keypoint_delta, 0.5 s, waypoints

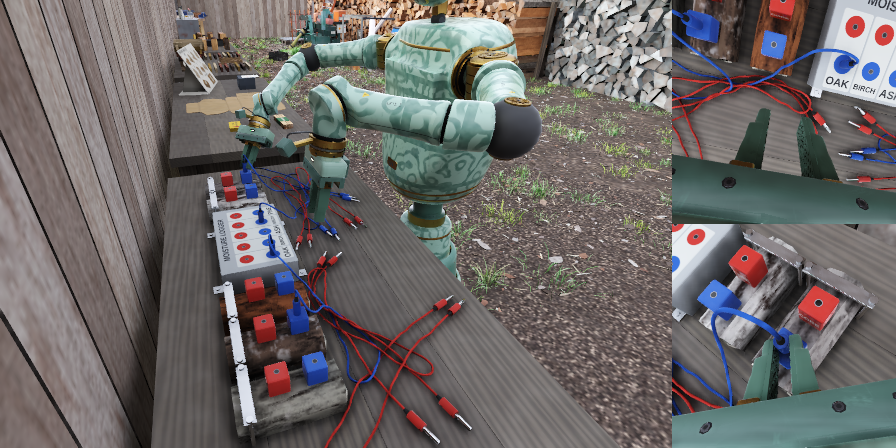R -282 471 1152, -27 77 -58, -92 -2 40, 13. L -37 372 670, -16 99 -6, -33 1 94, 28. Base. Camera 578, 0 51 86, 100 0 0

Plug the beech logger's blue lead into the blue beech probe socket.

R499501497517504499488503511 L488502501523503510511503506 B500500500
